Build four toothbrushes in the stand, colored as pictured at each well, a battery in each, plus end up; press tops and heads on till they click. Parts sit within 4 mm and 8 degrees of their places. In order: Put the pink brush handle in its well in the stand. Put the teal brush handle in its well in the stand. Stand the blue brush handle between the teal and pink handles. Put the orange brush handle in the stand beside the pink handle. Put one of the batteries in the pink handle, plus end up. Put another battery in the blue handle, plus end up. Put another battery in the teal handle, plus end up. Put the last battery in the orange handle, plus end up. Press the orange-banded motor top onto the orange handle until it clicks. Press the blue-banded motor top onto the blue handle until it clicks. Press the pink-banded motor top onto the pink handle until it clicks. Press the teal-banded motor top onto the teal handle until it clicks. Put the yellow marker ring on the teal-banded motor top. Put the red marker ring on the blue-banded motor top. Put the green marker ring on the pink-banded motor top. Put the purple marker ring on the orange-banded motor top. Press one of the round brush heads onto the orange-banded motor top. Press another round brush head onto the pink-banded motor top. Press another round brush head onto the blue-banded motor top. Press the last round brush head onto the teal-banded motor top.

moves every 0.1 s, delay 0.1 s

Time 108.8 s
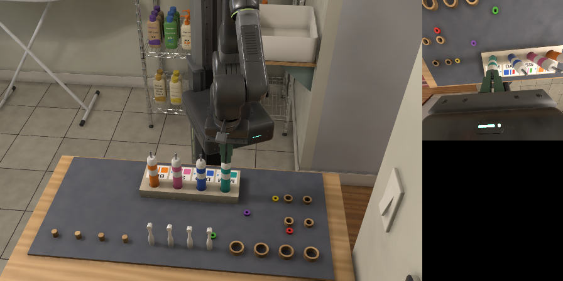C541 R511720478500600500401500510004e520600547

R500506501
hold
hold
hold
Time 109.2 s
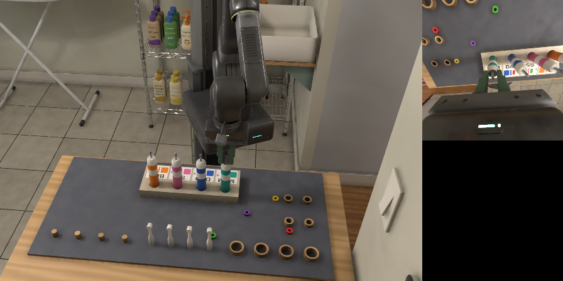C541 R511721478500600500401500510033e520600545

R500499501
R502493507
R506487513500502500500
R515490514499508500500
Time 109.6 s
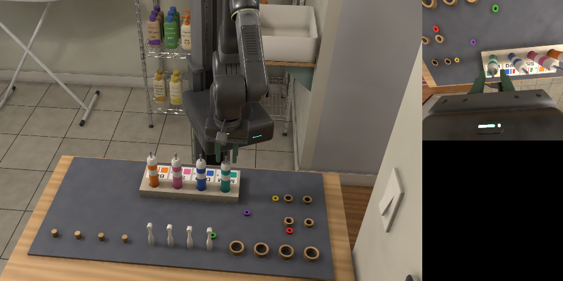C541 R511719480500600500401500511033e520600547

R525499510500515500500
R533513501500519500500
R538525492500520500500
R541532488500520500500
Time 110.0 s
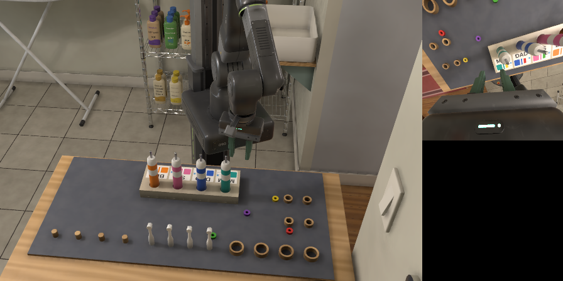C541 R522721482500600500405500532033e522599551

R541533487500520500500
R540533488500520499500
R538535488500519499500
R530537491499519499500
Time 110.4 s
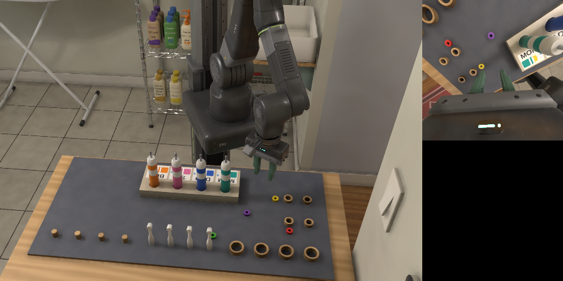C541 R541737476499600501421499561033e535606532

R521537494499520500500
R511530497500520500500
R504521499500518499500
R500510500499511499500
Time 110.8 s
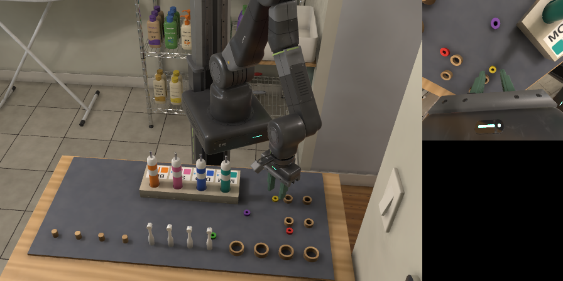C541 R548750474499600501439499579033e542612523

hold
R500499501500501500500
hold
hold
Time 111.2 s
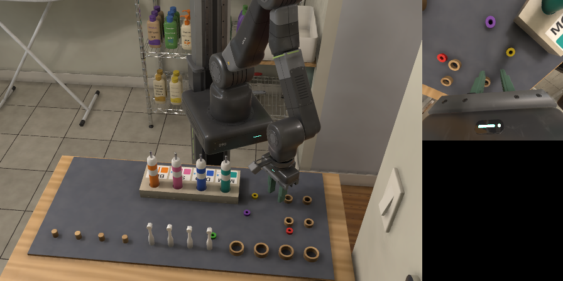C541 R548751474500600500445500583033e543613521

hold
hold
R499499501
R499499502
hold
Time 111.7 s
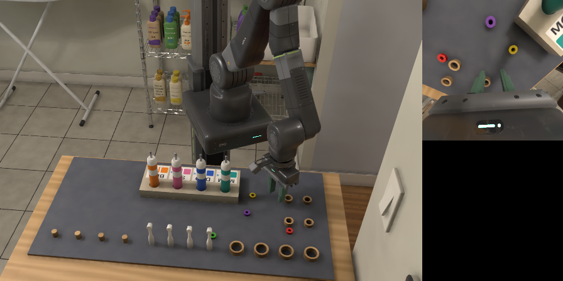C541 R547751474500600500444500583033e543613521

hold
hold
R497499499
R494498498500498500500
R491498497500492500500
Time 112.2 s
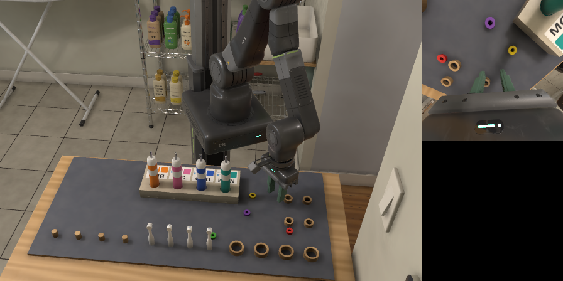C541 R547751474500600500444500583033e542613521

R488497496500485500500
R484497497500481500500
R482497500499480500500
R481498504499480500500
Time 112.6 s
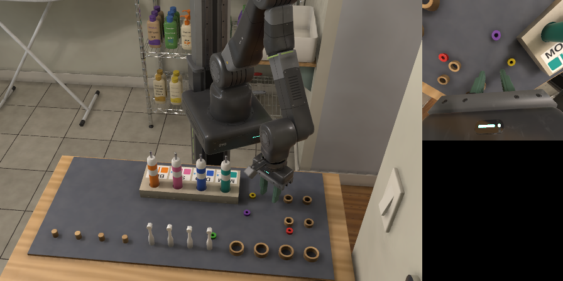C541 R540750472500600500425500566033e538613521

R482498508500480500500
R484499509500481500500
R486500510500481500500
R489501508500480500500
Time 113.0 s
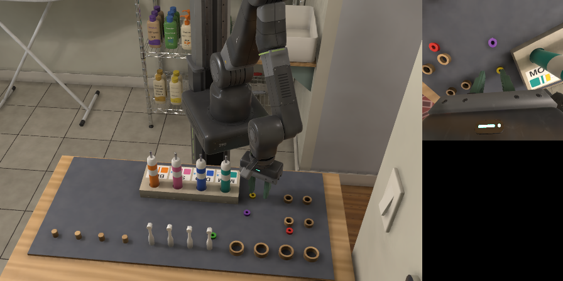C541 R534750475500600500411500545033e535611522

R492502507500480500500
R494502505500481500500
R497502503500482500500
R499502502500488500500
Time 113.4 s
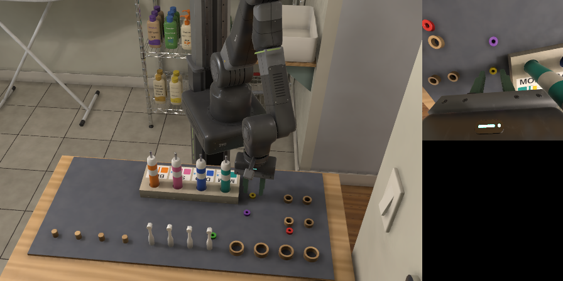C541 R531751477500600500402500518033e534611522

hold
hold
hold
R499505501
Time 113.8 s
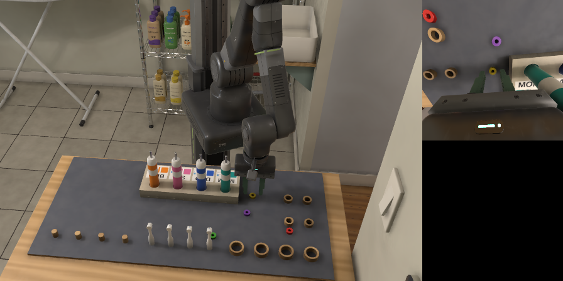C541 R531751477500600500401500510033e534611521

R499510501
R500510501
R500506501
R500503502
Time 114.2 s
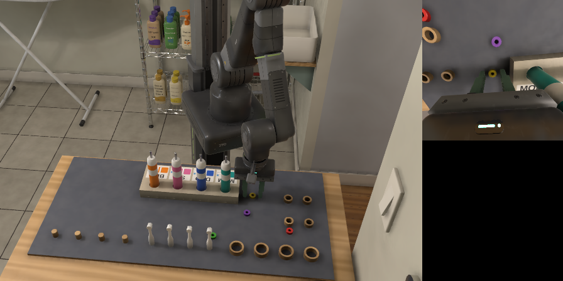C541 R531755477500600500401500510033e535613518

hold
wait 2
R500499500500500500466
hold
hold
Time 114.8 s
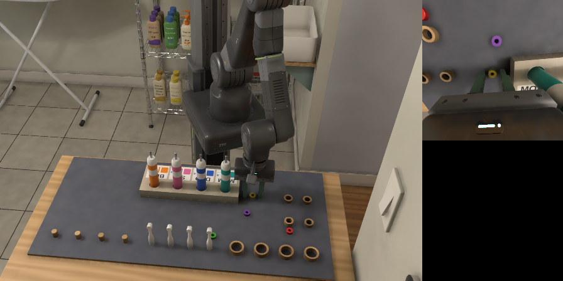C541 R531755478500600500401500510033e535613518

hold
hold
hold
hold
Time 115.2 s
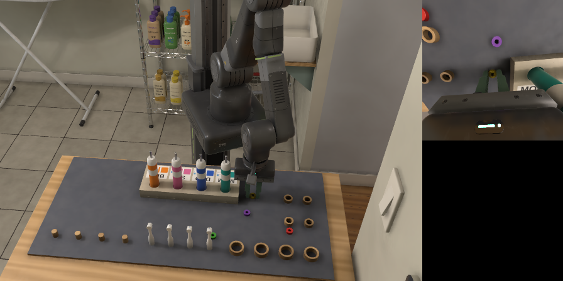C541 R531755477500600500401500510018e535613518

hold
R499493501
R499483501
R499468501
R498455501
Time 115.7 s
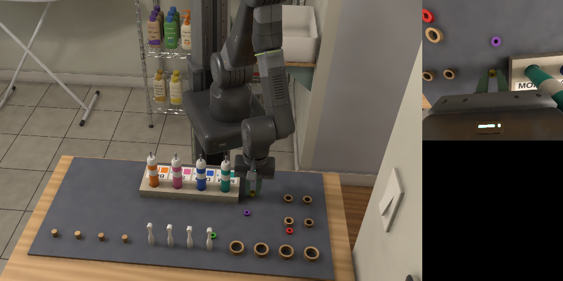C541 R530751478500600500401500510018e534612521

R495446501
R492444501
R487445501
R480448501
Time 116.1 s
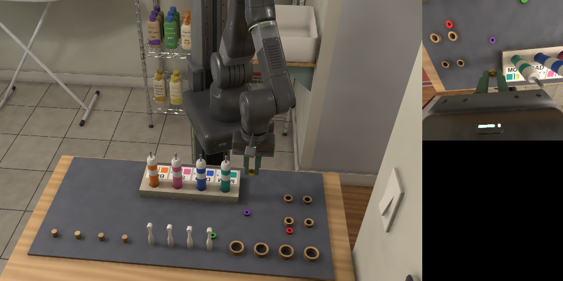C541 R528728478500600500401500510018e528603538

R472455501
R465466500
R466480500500500501500
R475494501
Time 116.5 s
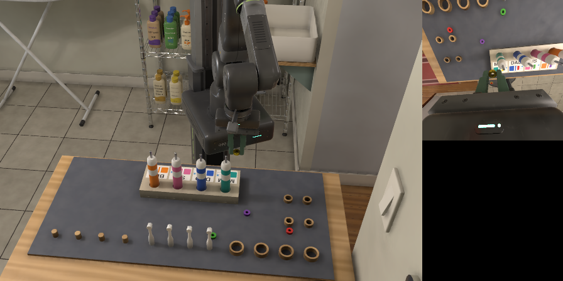C541 R514710478501600500401501510018e520598553

R487501500
R495502500
hold
hold
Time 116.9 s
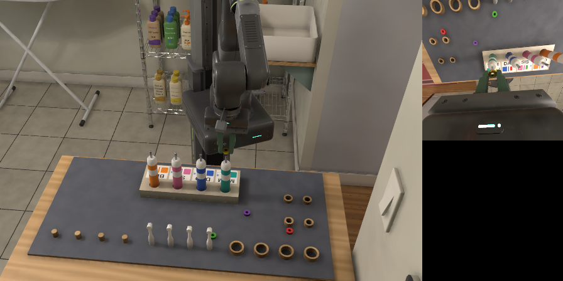C541 R510711478500600500401500510018e519598553

hold
hold
hold
R501500500
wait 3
R500504501
R501509502
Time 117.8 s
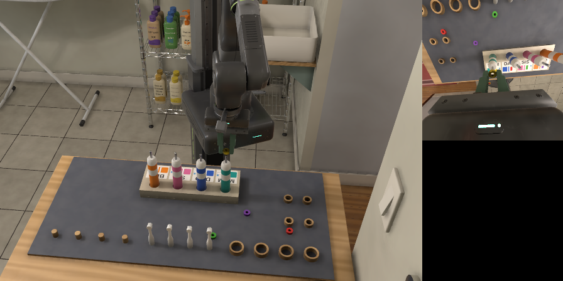C541 R511711478500600500401500510018e519598552

R501516502
R500521501
R500518500
R500511500
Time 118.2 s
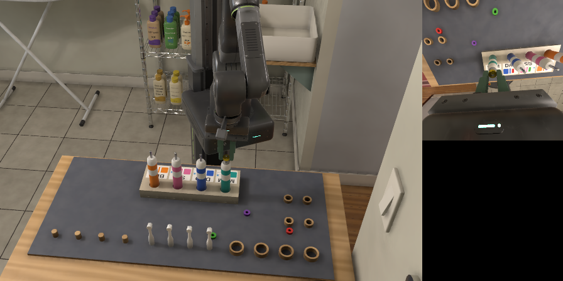C541 R511718478500600500401500510018e520599548

hold
hold
hold
R500500501
R500500501500500500522
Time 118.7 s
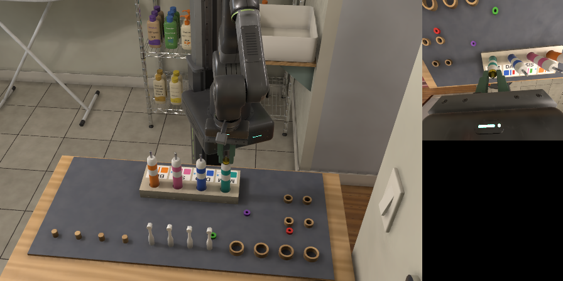C541 R511720478500600500401500510017e520600546

R500501501
hold
hold
hold
hold
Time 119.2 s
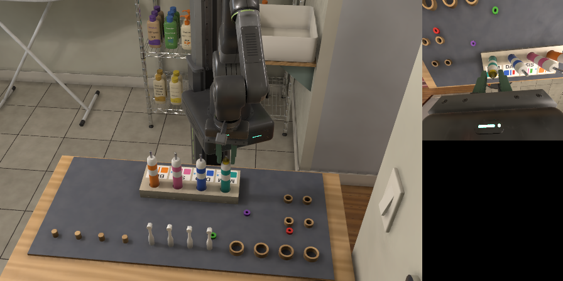C541 R511720478500600500401500510036e520600546

R501500499
R501497490
R503495480
R513502473
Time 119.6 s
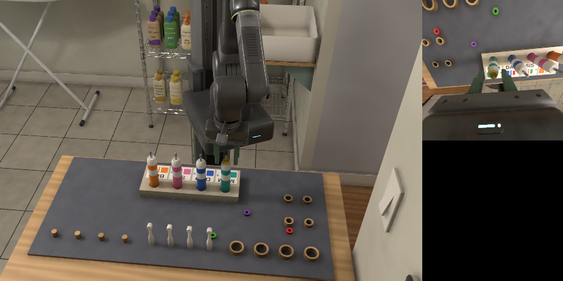C541 R511720476500600500401500510040e520600545

R526513471
R536523473
R540528475
R541530476
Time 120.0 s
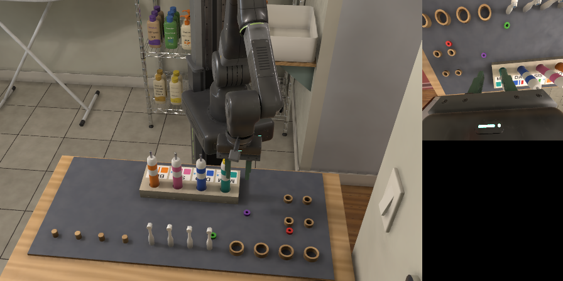C541 R520725464500600500401500510040e525604533

R541530476
R541530477
R541530478
R539529479
